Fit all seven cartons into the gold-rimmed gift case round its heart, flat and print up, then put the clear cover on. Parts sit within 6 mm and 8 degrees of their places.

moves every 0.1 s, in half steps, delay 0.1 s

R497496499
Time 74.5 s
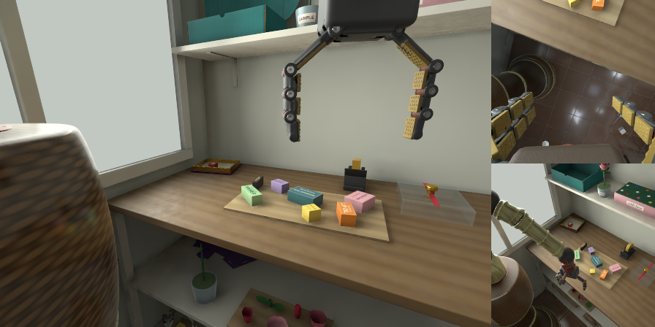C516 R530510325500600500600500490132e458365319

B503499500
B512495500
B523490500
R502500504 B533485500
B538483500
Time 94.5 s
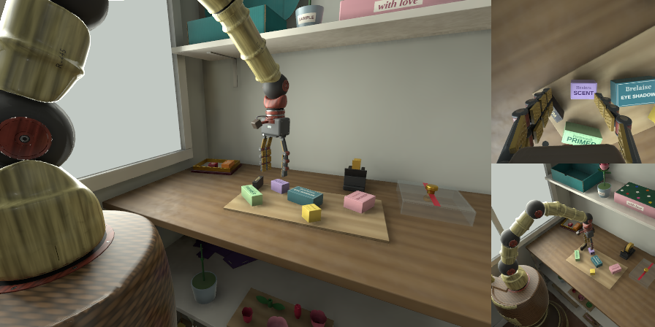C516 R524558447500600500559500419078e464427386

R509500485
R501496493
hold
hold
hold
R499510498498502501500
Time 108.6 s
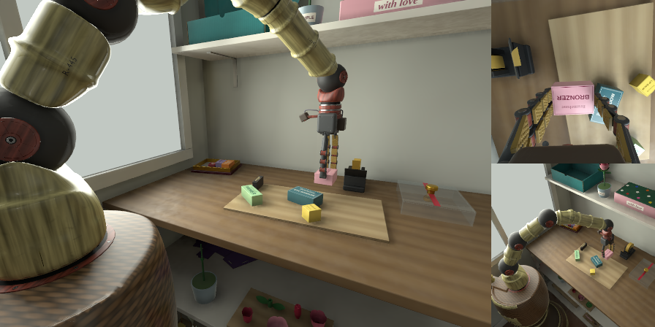C516 R558554436500600499454500411074e481436383

R431496571502460499500
R431494571502460499500
R431494571500460500500
R431496571501460502500
R431496571501460502500
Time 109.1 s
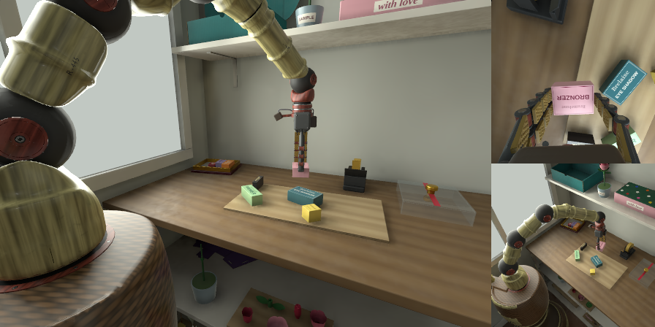C516 R541554455501600499488499401074e473435392

R431496571503460501500
R431494571502460499500
R431496571502460499500
R431494571500460500500
R431496571501460502500
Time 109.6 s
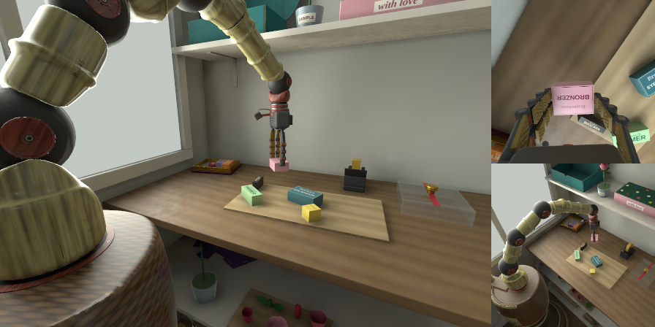C516 R525554473501600500523500403074e465437400

R431496571501460502500
R431496571502460499500
R431496571502460499500
R431494571502460499500
R433494570501462502500
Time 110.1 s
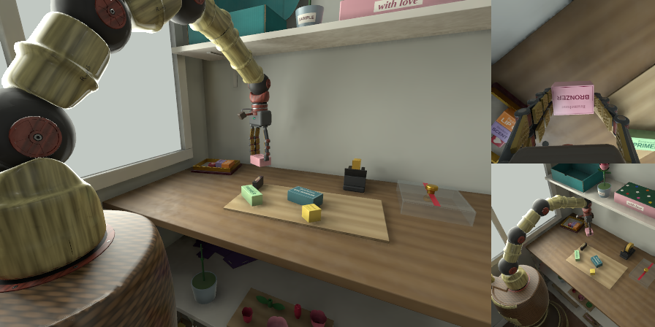C516 R508554492501600500555500416074e458441410

R431496569501460502500
R431496571501460502500
R431496571502460499500
R431496571502460499500
R431496569502460499500
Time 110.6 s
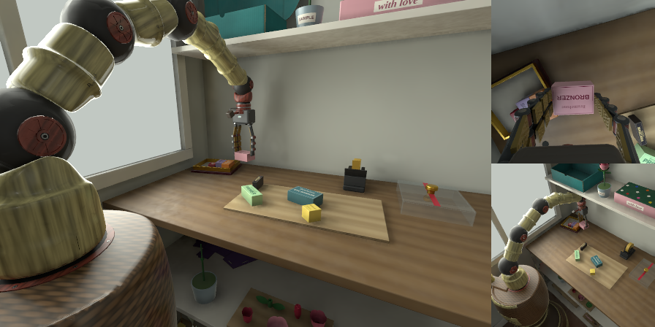C516 R492554510500600500580500440074e451448420

R432498568503462501500
R438502561501464502500
R449502552500470500500
R462502537502478499500
R475500522502486499500
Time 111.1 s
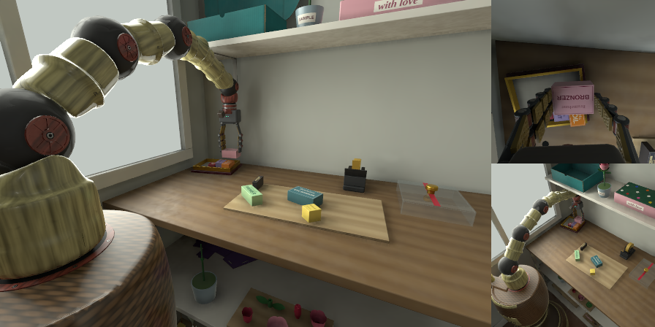C516 R477555526500600500594500467074e445458429

hold
R498496501
hold
hold
hold
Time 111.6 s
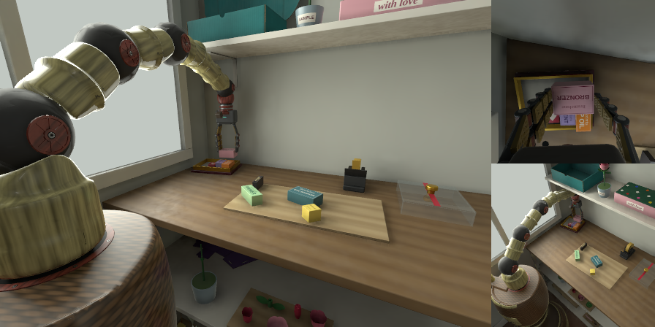C516 R475555529500600501596500471074e445459430

R498496496
hold
R500500500501500502500
R501506502
R501514502
R499516498
R497518495
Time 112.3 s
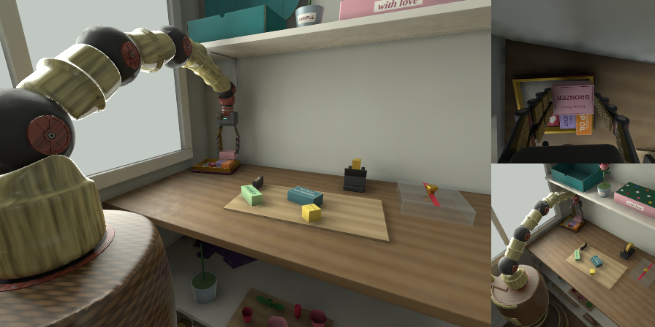C516 R475558529499600501596501471074e445461431

R497516493
R497518495
R498518496
R501520497
R503516497
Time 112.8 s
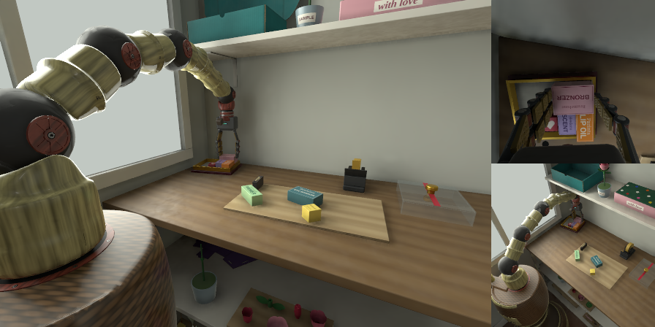C516 R475564529499600501596501471074e445463432

R503512497
R500508496
hold
hold
R499496498
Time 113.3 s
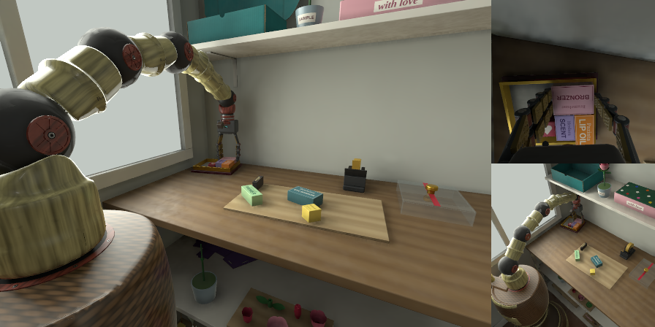C516 R476566529499600501596501471074e446464432

hold
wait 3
R500496496
hold
hold
hold
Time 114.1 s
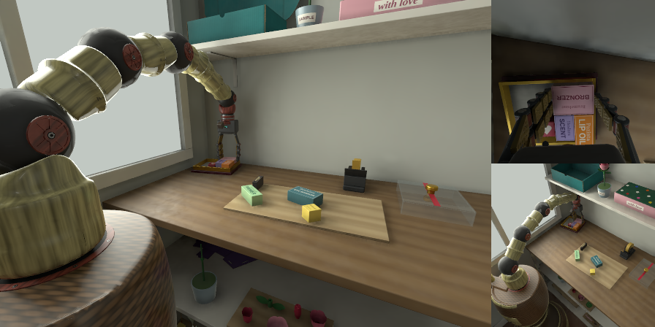C516 R476566529499600501596501471074e446464432

R498496496502500499507
hold
hold
hold
hold
hold
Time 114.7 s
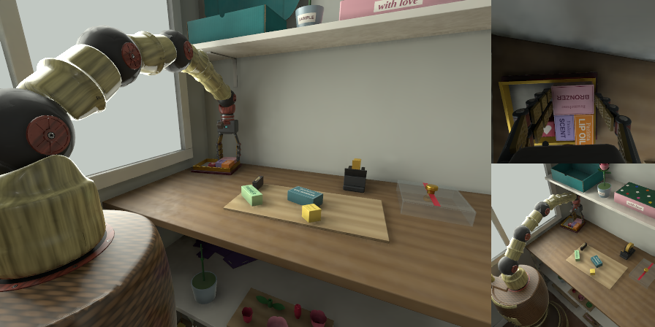C516 R476566529499600502596501471081e446464431

hold
hold
R499474498
R501452493500500500460
R516438464500500500460
R531450429498502501460
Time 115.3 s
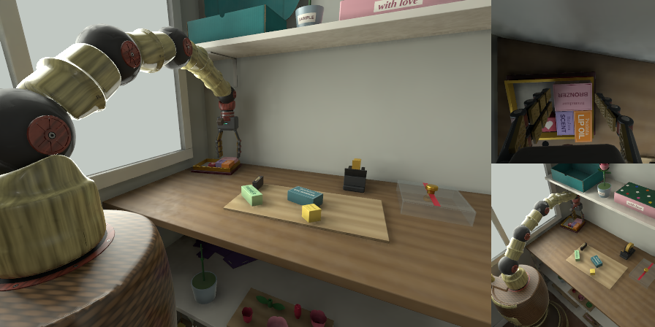C516 R477560527499600502596501471081e446458429

R544464403498504501500
R547478397497504499500
R549488396497504499500
R549494396497504499465
R547498397497504499500
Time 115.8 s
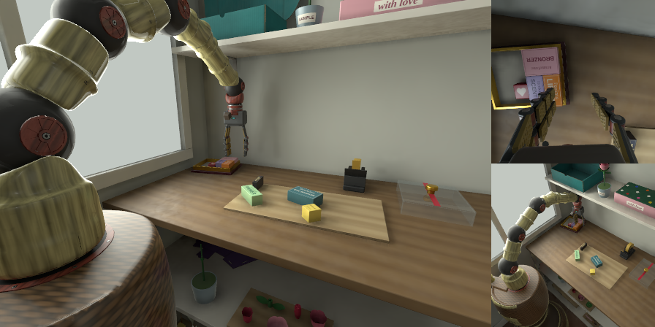C516 R488555502500600501595501468058e450441413

R546502395497504499500
R546504395
R546506395498504501500
R547508397497504499500
R546508400497504499500
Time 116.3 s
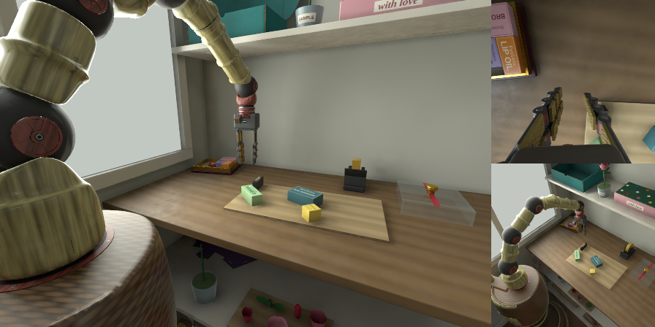C516 R500557476500600501594501465040e454431399

R541508406
R534504421497502499500
R522502443
R514500467499502498500
R504500485
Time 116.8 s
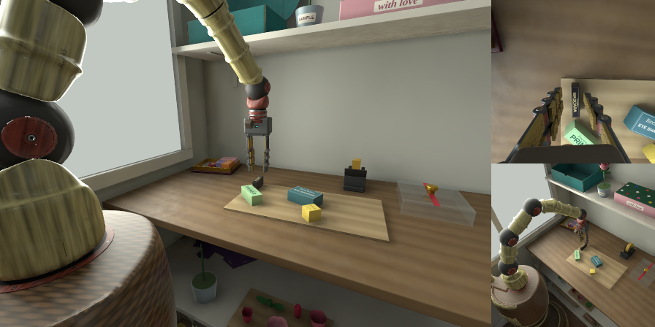C516 R508559459500600500593500463040e457427391

hold
hold
hold
R497516495500502500500
R497534493500502500475
R497540493
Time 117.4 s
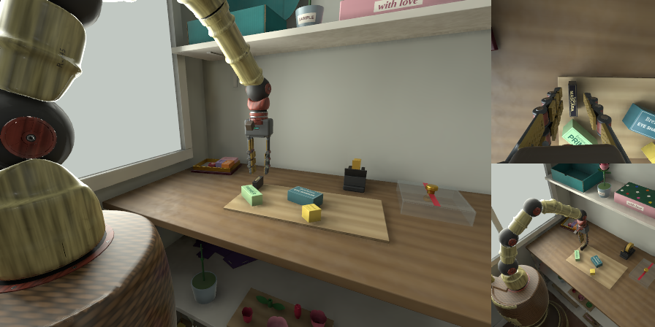C516 R508562458500600500593500462040e458429392

R499524498500502500500
R499508498
hold
R497496497
hold
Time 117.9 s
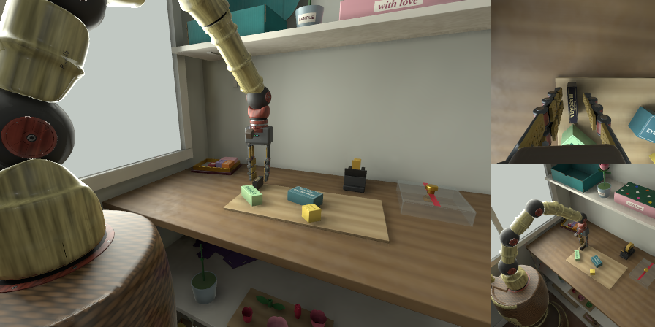C516 R508566458500600500592500461033e459430393

hold
hold
hold
R497466499
R493438503500498500500
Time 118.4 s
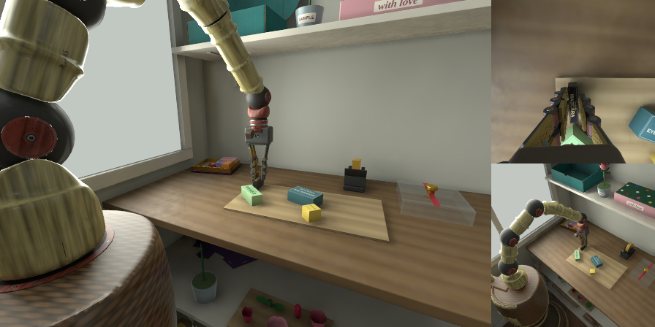C516 R508565458500600499592500461017e459430392

R482424517500488500500
R468440526500476500500
R460460538500466500500
R457474542500462500500
R455486541498460501500
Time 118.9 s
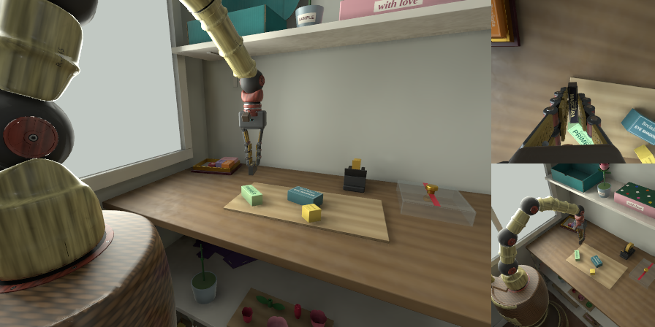C516 R501552465500600500598500481017e453425392

R455488541500458500500
R453492541500458500500
R453490541500460500500
R453492541500460500500
R455492541501460502500
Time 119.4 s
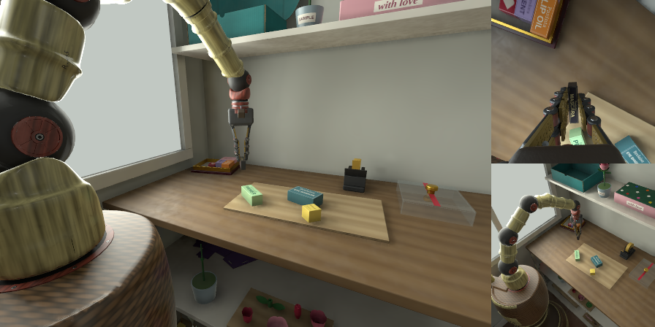C516 R490551476500600499599500517017e448426397

R455494541501460502500
R455494541502460499500
R453498541502458499500
R453500541500458500500
R455500541500460500500
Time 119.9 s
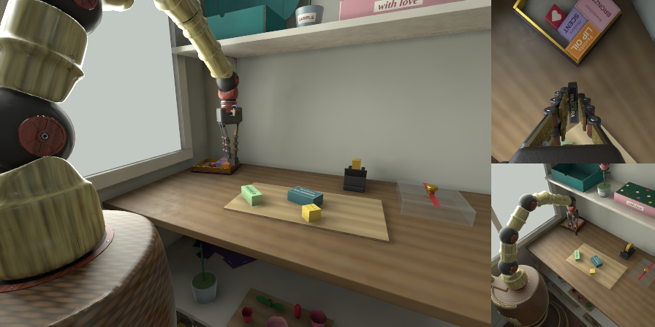C516 R479551487501600499586500551017e443429403

R455502541500460500500
R455502541500460500500
R455502541502460499500
R455504541502460499500
R455502541500458500500
